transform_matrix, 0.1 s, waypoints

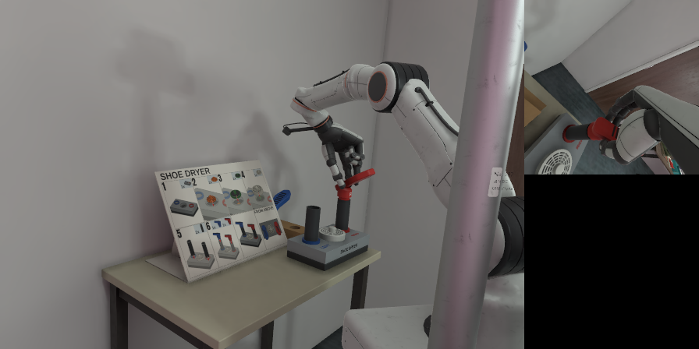R 757 -64 226, -32 -24 -92, 58 -81 1, 41, tips 21 35 177, 33 96 178, 9 98 178, -14 61 79, -31 59 72. Camera -451 497 481, 96 -22 -19, -22 -97 6
matrix: 0.747 0.584 -0.318 0.757 0.532 -0.812 -0.241 -0.064 -0.398 0.011 -0.917 0.226; gripper: 0.041; thumb: 0.021 0.035 0.177; index: 0.033 0.096 0.178; middle: 0.009 0.098 0.178; ring: -0.014 0.061 0.079; little: -0.031 0.059 0.072

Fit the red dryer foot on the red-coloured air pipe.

matrix: 0.747 0.584 -0.317 0.758 0.533 -0.811 -0.241 -0.063 -0.398 0.011 -0.917 0.221; gripper: 0.027; thumb: 0.023 0.059 0.171; index: 0.032 0.084 0.175; middle: 0.008 0.084 0.174; ring: -0.014 0.062 0.079; little: -0.030 0.059 0.072
